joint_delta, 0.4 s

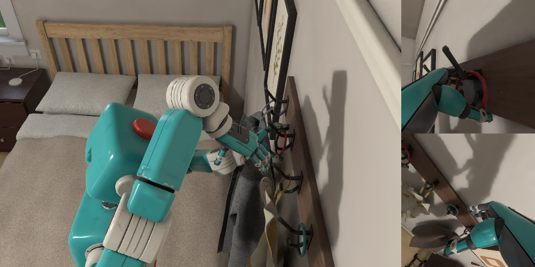R joints 159 5 -96 54 -62 106 -129, 256 3 1842, 0 0 -100, 100 0 0, 63, tips 10 -8 81, 14 69 82, 3 70 83, -8 70 80, -19 69 68. L joints 21 49 -8 135 -18 -72 98, 379 255 1659, 96 0 -27, -19 -72 -67, 63, tips 10 7 81, 14 -76 78, 3 -70 82, -8 -63 80, -19 -74 64. Torso joints 890. Camera 218 -456 2312, -5 75 -66, 100 6 0

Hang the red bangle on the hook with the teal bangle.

R501501500503500500502500 L523517503514557458473500t500497501i500500501m500500499r500505501l500499500
